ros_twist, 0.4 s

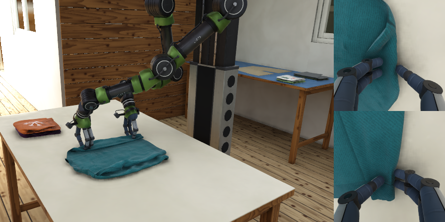R 328 -130 18, 0 7 -100, -15 -99 -7, 17, tips 0 -18 145, 12 17 146, -12 16 147. L 573 -160 19, 0 7 -100, 13 -99 -7, 24, tips 0 20 145, 12 -20 147, -12 -20 147. Base. Camera 1194 1069 609, -65 -70 -30, -74 67 3

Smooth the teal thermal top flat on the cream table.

right_twist: {linear: {x: 0.001, y: 0.004, z: -0.001}, angular: {x: 0.00, y: 0.00, z: 0.00}}
right_gripper: {position: 0.003}
right_thumb: {thumb_x: 0.000, thumb_y: 0.013, thumb_z: 0.000}
right_index: {index_x: 0.000, index_y: -0.014, index_z: 0.000}
right_middle: {middle_x: 0.000, middle_y: -0.014, middle_z: 0.000}
left_twist: {linear: {x: 0.001, y: 0.006, z: -0.002}, angular: {x: -0.01, y: -0.01, z: 0.00}}
left_gripper: {position: 0.009}
left_thumb: {thumb_x: 0.000, thumb_y: -0.015, thumb_z: 0.000}
left_index: {index_x: 0.000, index_y: 0.013, index_z: 0.000}
left_middle: {middle_x: 0.000, middle_y: 0.014, middle_z: 0.000}
cmd_vel: {linear: {x: 0.000, y: 0.000}, angular: {z: 0.000}}
